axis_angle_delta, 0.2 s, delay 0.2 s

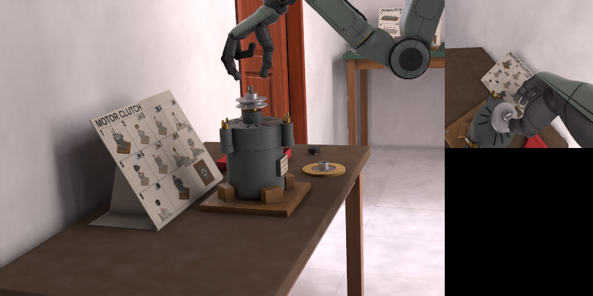R 476 325 334, 0 0 -100, 83 56 0, 45, tips 19 24 148, 31 88 150, 8 88 150, -13 49 80. Camera -480 1599 539, 62 -75 -24, -78 -63 -7

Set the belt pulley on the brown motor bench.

position: -0.1 0.2 -4.5; rotation: 0.95 0.32 0.04 0.3; thumb: 0.0 0.0 0.0; middle: 0.0 0.0 0.0; ring: 0.0 0.0 0.0
